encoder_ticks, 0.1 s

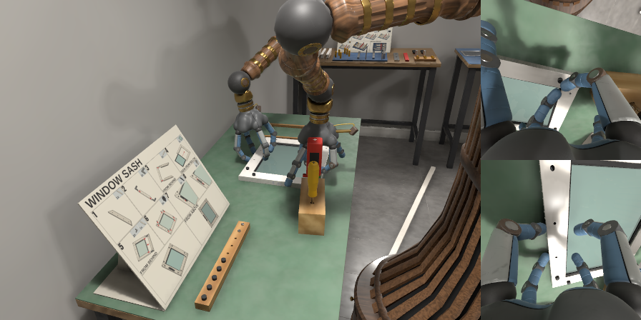R joints 20 78 -114 70 99 -70 -80, 697 -77 30, -23 3 -97, -60 78 17, 80, tips 0 -51 179, 47 0 178, 0 49 179, -49 -1 178. L joints 27 87 -128 120 66 -59 64, 473 66 48, 0 0 -100, -80 60 0, 5, tips 0 12 162, 137 0 164, 0 -13 161, -138 0 164. Torso joints 467. Base. Camera 442 1147 653, 23 -86 -46, -97 -23 -6
2277,2938,748,2842,3170,1250,1138,80,0,-51,179,47,0,178,0,49,179,-49,-1,178,2353,3042,590,3412,2794,1373,2776,5,0,12,162,137,0,164,0,-13,161,-138,0,164,467,0,0,2048

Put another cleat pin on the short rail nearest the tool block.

2277,2937,748,2842,3171,1249,1137,80,0,-51,178,48,0,178,0,49,179,-49,0,178,2353,3043,592,3412,2798,1372,2773,1,0,8,163,146,0,158,0,-10,163,-146,0,157,467,0,0,2048
